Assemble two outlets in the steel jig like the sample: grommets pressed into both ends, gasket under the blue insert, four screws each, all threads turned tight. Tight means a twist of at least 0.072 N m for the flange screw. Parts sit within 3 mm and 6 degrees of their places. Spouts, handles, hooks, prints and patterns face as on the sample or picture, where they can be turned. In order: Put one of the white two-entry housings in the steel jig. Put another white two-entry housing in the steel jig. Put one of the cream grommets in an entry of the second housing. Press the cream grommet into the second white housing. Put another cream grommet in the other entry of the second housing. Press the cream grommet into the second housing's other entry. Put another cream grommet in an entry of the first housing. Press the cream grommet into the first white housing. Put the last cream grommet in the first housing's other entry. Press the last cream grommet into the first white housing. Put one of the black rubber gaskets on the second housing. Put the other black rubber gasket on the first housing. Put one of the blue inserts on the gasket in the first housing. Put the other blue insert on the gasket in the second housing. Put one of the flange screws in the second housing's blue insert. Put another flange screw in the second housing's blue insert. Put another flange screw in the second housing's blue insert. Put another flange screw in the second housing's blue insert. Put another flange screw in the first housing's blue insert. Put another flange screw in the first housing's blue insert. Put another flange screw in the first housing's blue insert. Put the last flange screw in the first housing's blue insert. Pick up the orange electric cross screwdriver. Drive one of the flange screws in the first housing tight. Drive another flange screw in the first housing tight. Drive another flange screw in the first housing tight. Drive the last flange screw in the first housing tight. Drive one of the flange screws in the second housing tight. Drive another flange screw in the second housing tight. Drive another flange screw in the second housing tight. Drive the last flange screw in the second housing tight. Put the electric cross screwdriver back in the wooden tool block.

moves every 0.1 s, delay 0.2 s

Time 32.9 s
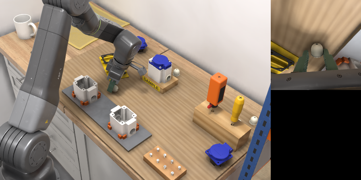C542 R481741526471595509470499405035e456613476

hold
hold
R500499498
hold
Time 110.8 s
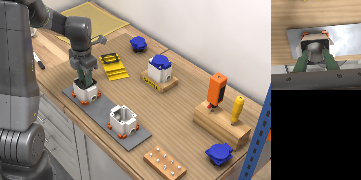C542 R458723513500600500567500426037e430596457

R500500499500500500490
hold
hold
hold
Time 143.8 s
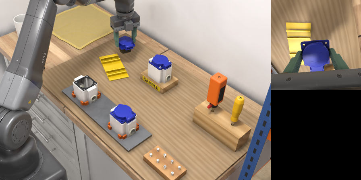C542 R492718569500600501590499544065e442619501

R472486454500493500500
R472486453500494501500
R472487453499494501500
R471487454499493500500
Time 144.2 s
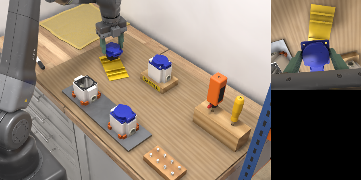C542 R480713549501600500585499553065e433605486

R471487455500493500500
R472487455500494500500
R474489457500494500500
R478496464499495500500
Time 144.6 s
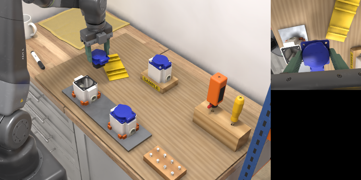C542 R468708530501600500579499561065e424595468

R483505473499496501500
R490515484
R496520493
R499514498500500500500
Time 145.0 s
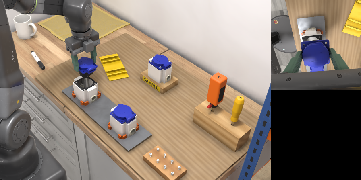C542 R458706515500600500575500566065e417591454

hold
hold
hold
hold
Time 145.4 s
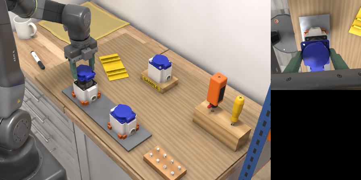C542 R457712513500600500574500567065e418591457

hold
R500500500
hold
R500500500
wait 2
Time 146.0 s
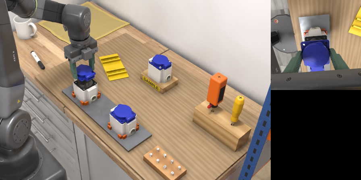C542 R457712513500600500574500567065e418591457

R501507500
R501514500500499499500
R500519500
R499519499
R500517499
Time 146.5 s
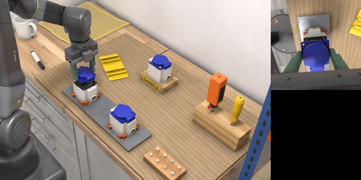C542 R457715513500600500574500567065e419592459

R500512499
R500507499
R500503499
hold
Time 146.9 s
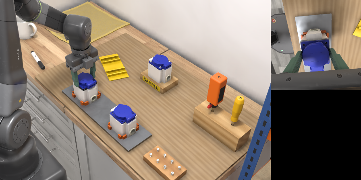C542 R457722513501600500574500568065e421594465

R500501499500500500516
hold
hold
hold
hold
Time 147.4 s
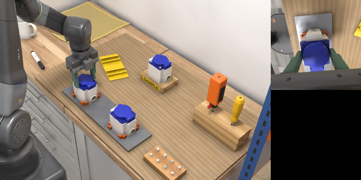C542 R457723513501600500574499568065e421594465

hold
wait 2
R500486499
R501474498500501500460
R506469493500507500460
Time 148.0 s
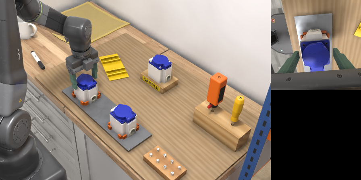C542 R457724513501600500574499568081e421594466

R512473486500514500460
R520483477500521500500
R527495471500527500460
R530501468500530500462
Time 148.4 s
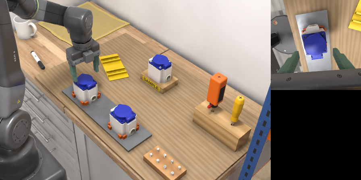C542 R460712510501600500580499560079e418591456

R530502468500530500500
R529502468500530500500
R529502468500530500500
R530501468500530500500
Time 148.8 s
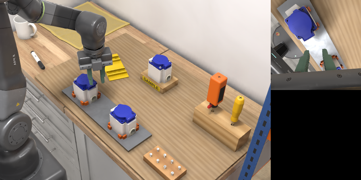C542 R470711499500600500596500527030e421591451

R530501468500530499500
R530502468499531499500
R529502468499531500500
R529502468500530500500
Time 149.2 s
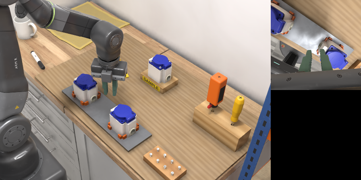C542 R485712484500600501597500477020e425591449

R529501468500530499500
R529502468499530500500
R529502469499530500500
R529502469500530500500
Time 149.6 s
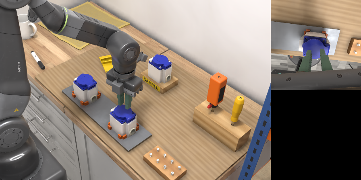C542 R497713470500600500577500437020e432592448

R529501468500530499500
R529503468500530499500
R528508469499529500500
R525522473499526500500
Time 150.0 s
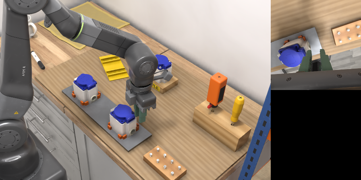C542 R510714457500600501542501409020e441594447

R520535479500521500500
R511537488500512499500
R504530495500505499500
R500516499
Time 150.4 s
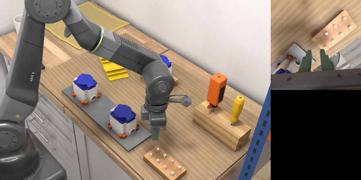C542 R520721446500600500508500400020e455599445

hold
R498499500
hold
hold
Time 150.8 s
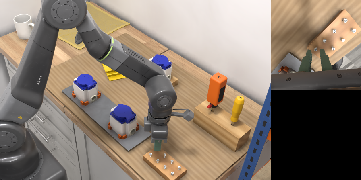C542 R522731444500600500500500400020e461603446

hold
hold
R498499501
hold
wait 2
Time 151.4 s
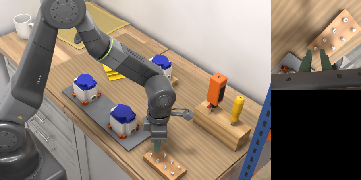C542 R522731444500600500501500400020e461603446

R498506500
R497511500
R498509500
R499503500
R499500500
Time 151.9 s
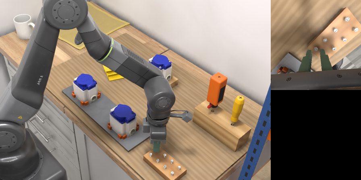C542 R522734444500600500501500400020e462604447

R499499500500500500487
hold
hold
hold
hold
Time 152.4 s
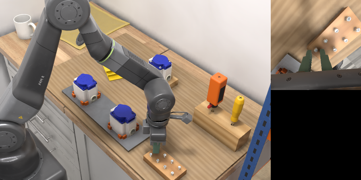C542 R522735444500600500501500400020e463604447

hold
R499500500500500500497
hold
hold
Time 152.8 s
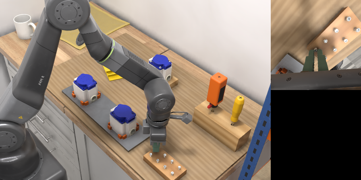C542 R522735444500600500501500400008e463604447

R499487500
R498472501
R494459504
R488453509
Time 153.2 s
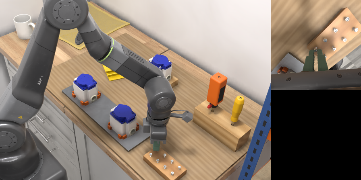C542 R522731444500600500501500400008e462603446

R479456518
R470465527
R463479533
R460489536
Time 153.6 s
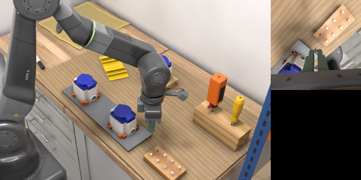C542 R517715448500600500501500400008e447596445

R459496537
R459498538500500500500
R458499538
R458499538
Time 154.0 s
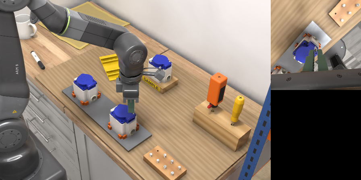C542 R501709463500600500501500400008e431592445

R459499537
R459499537
R459498538
R459498538
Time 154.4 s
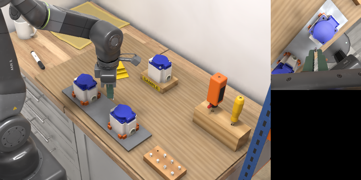C542 R481708481501600499501499400008e421590445

R459499538
R459499538
R460499538
R462500536
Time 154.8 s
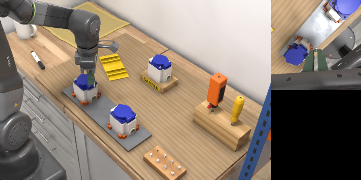C542 R464707497501600499501499400008e416589445

R467506530
R475513523
R486520514
R494523506
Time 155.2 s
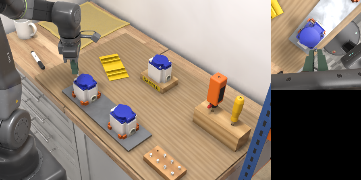C542 R449709511501600499501499400008e414590449

R498516501
R500505500
hold
hold
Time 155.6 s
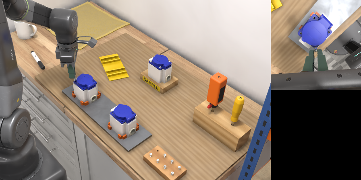C542 R446716513500600500501500400008e415591457

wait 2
R501500500
R501500499
R501500499
hold
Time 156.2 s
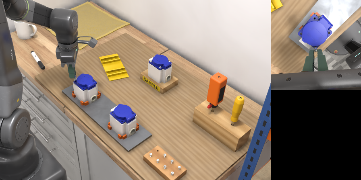C542 R447716514500600500501500400008e415591457

hold
R500503500
R500506500
R500507500
R499505499
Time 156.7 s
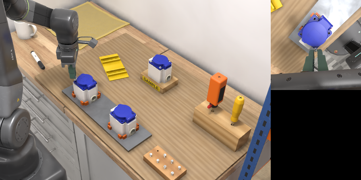C542 R447717513500600500501500400008e415591457

hold
R500501499
hold
hold
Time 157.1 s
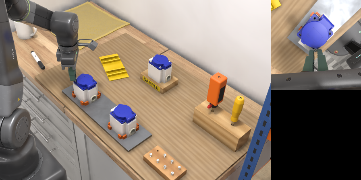C542 R447719514500600500501500400008e416592459

R500503499
R500507499
hold
hold
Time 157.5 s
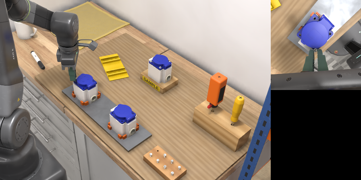C542 R447719514500600500501500400008e416592460

hold
R500500500500500500505
hold
hold
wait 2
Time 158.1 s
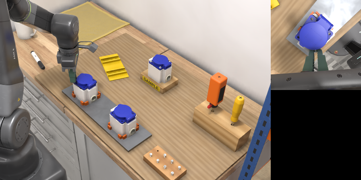C542 R447721513500600500501500400008e416592461

hold
R500494499
R501484498
R504477495500497500506
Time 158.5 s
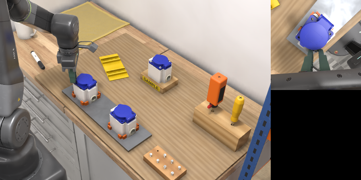C542 R447721514500600500501500400013e416592461

R511477488500494500500
R519482480500490500500
R527491472500486500500
R533499466500482500500
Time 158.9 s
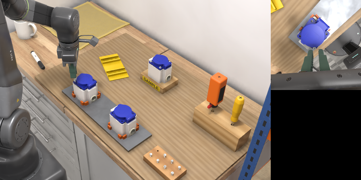C542 R449713511500600500505500400013e415591454

R536502463500480500500
R537503461500480500500
R538502461499480499500
R538502461499480499500
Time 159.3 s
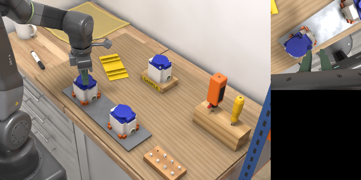C542 R462711498500600500529501404019e416590448

R538502461499479499500
R538502461500479500500
R538502461500480500500
R538503461499480499500
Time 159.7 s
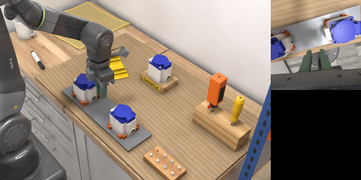C542 R478712482500600500556500417019e421590446

R538503461499479499500
R537502461499479499500
R537502461499480499500
R538504462499480499500
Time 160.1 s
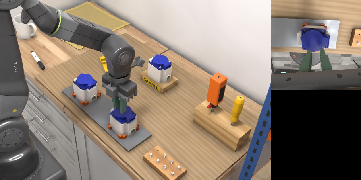C542 R492713467499600501576501435019e429591446

R537507462500480500500
R533516466500482500500
R527529472499485499500
R518537482499490499500
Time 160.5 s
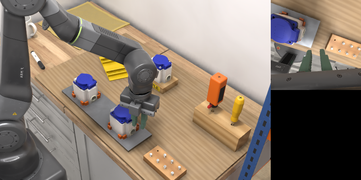C542 R510715449499600501593501463019e441594444

R508534491499495499500
R502524497
R499511500
hold
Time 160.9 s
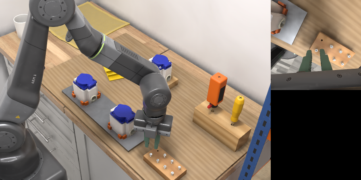C542 R518727440499600500598501478019e457600444

R499499501500500500500
R499499500
hold
R499502500
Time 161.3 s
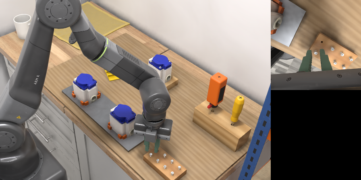C542 R518731440500600500598500479019e459601444

R499508500
R499511500
R499507500
hold
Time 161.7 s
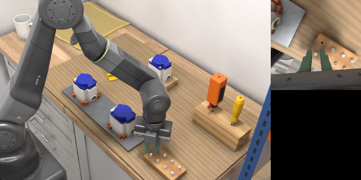C542 R518733440500600500598500479019e460602445

hold
R499500500500500500488
hold
hold
hold
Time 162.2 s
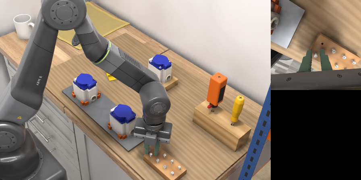C542 R518735440500600500598500479019e462603445

hold
hold
R498499500500500500497
hold
